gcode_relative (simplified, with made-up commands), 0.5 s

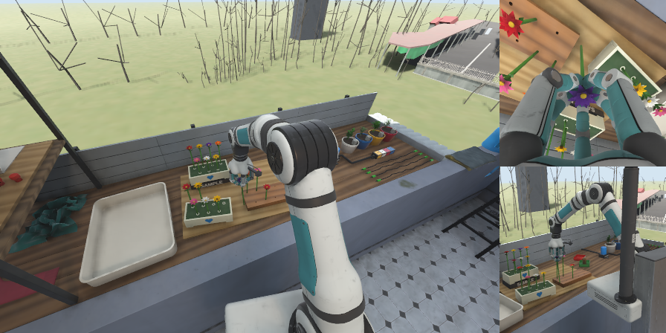R 632 111 222, 1 0 -100, 25 97 0, 6, tips 0 -12 145, 11 -3 144, 6 8 144, -6 8 144, -9 -2 144. Base. Camera 26 174 865, 73 -12 -67, -16 -99 0

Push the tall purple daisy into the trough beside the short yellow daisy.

G91 G1 X4.3 Y39.1 Z25.4 A0.4 B-0.6 C-15.4 S0.0
M100 (index) -0.9 -0.2 -1.2
